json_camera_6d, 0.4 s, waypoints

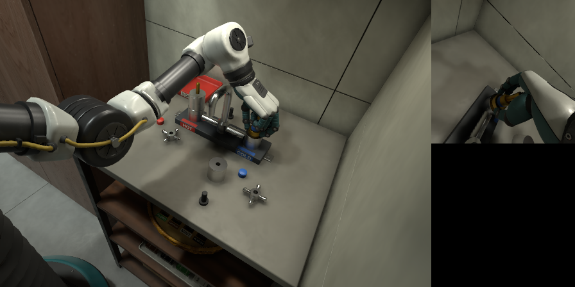R 101 -39 661, -11 71 70, 91 35 -21, 25, tips 16 27 124, 24 67 125, 7 68 125, -10 40 61, -21 40 55. Base. Camera 500, 11 -71 -70
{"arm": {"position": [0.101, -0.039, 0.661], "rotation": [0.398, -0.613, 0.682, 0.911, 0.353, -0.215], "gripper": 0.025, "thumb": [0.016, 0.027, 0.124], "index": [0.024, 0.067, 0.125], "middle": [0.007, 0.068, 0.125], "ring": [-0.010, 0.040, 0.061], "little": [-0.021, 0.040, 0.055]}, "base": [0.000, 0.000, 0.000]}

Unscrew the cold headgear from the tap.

{"arm": {"position": [0.101, -0.039, 0.659], "rotation": [0.322, -0.640, 0.698, 0.940, 0.301, -0.157], "gripper": 0.010, "thumb": [0.018, 0.054, 0.114], "index": [0.022, 0.054, 0.121], "middle": [0.006, 0.053, 0.119], "ring": [-0.010, 0.041, 0.057], "little": [-0.021, 0.041, 0.052]}, "base": [0.000, 0.000, 0.000]}
